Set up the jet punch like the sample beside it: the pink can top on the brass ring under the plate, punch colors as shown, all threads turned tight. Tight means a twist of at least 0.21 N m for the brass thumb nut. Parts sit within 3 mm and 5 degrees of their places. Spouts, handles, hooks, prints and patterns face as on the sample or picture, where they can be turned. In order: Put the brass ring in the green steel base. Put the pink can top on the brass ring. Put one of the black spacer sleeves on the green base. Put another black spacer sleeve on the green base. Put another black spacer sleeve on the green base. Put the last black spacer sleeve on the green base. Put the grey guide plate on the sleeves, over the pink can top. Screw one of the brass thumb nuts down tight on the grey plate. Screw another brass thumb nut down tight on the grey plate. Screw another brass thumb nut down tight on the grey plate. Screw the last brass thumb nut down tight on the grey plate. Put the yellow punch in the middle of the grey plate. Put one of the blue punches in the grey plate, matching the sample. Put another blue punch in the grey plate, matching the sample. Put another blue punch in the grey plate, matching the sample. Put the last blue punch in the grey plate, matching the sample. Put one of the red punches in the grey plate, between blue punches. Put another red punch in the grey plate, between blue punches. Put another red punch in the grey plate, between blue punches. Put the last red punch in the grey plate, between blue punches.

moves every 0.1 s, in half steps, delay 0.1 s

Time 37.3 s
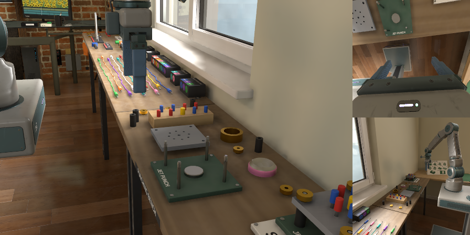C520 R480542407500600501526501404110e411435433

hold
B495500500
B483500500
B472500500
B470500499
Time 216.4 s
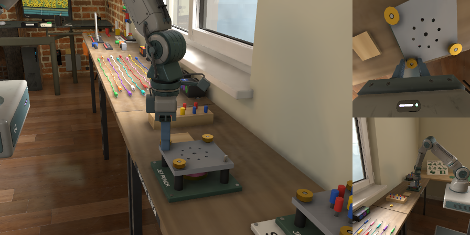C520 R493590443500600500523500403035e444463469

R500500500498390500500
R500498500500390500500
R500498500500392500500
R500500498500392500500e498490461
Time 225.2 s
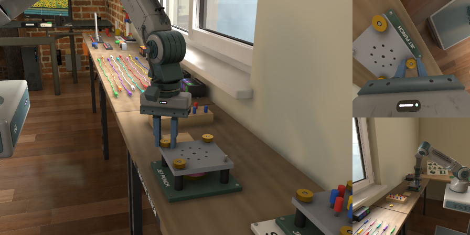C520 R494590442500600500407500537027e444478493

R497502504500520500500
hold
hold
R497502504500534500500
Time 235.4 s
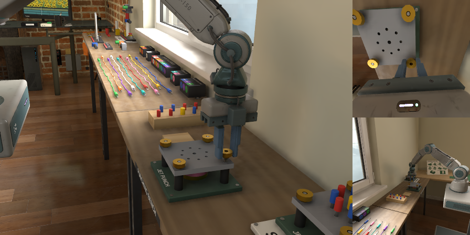C520 R527588425500600500595500532025e458476441

R500506500
hold
hold
hold
R500502500
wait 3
R500504500500534500500e503504519
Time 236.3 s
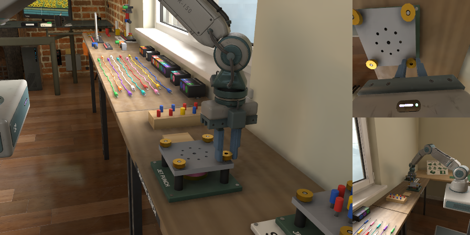C520 R527589425500600500595500532025e459477441

R500504500500570500500
R500504500500592500500
R500504500500602500500
R500504500500606500500
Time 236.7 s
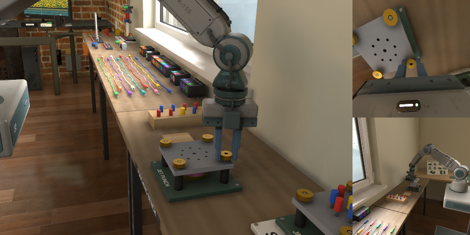C520 R527589425500600500598500482025e459478447

R500504502500606500500e504512537
R500504502500606500500
R500504502500606500500
R500504502500606498500
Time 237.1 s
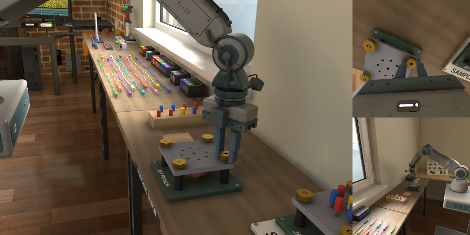C520 R527589425500600500558500418025e460481454

R500504502500606498500e504518537
R500504502500606500500
R500504502500606500500
R500504502502606500500
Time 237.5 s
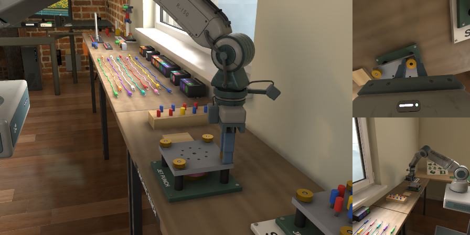C520 R527589425500600500494500400025e461483460

R499504504502606500500
R497504504500606500500e503520531
R497504504500606500500
R497504504500606500500
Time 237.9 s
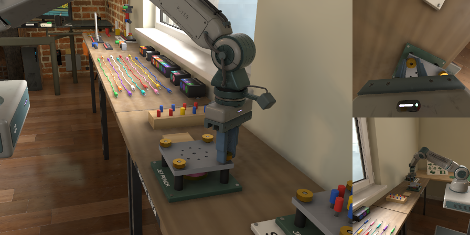C520 R527589425500600500426500433025e462487465

R497504504502604500500e504526527
R499504504502604498500
R499504504500606500500
R499504504500606500500
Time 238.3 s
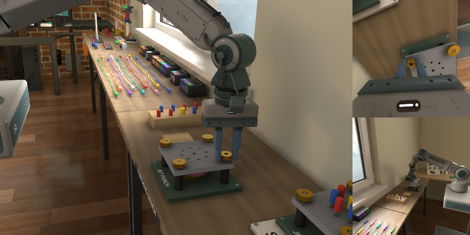C520 R527589425500600500401500513025e462493471

R499504504500606500500
R499504504500606500500e502526523
R499504504500604500500
R499504506500598500500
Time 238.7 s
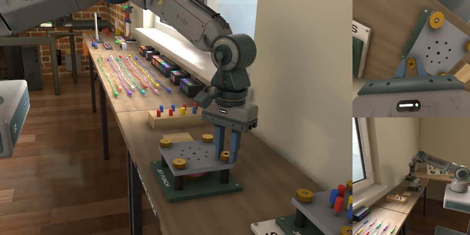C520 R527589425500600500438500578025e463497475

R499504506500586500500
R499504506500552500500
R499504506500520500500
hold
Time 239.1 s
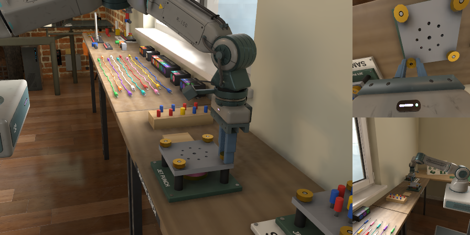C520 R527589425500600500481500598025e463499476

hold
R499504504500464500510e500502502
R499504504500426500500
R499504504500402500500
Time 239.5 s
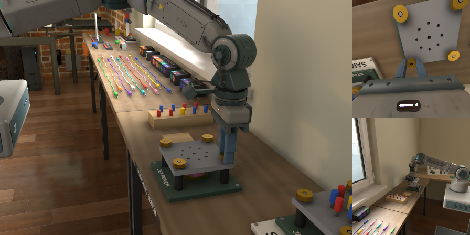C520 R527589425500600500466500594035e463498476

R498500500500394500500
R500498500500392500500e499480484
R500498498500392500500
R500500498500392500500
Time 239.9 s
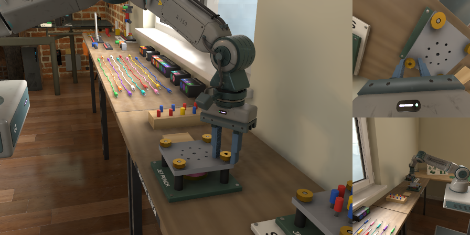C520 R527589425500600500415500552035e462495474

R500500498500390500500e499480480
R500500500500390500500
R500500500500390500500
R500498500500392500500
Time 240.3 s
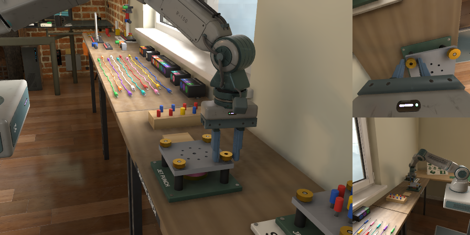C520 R527590425500600500403500475035e462490469

R500498500500392500500e498482477
R500500500500390500500
R500500502500390502500
R500498500500392500500
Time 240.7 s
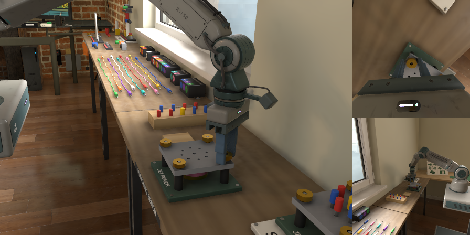C520 R527590425500600500461500408035e461485462

R500500500500392500500
R498500500500392500500e496486473
R500500498500390500500
R500500498498390500500
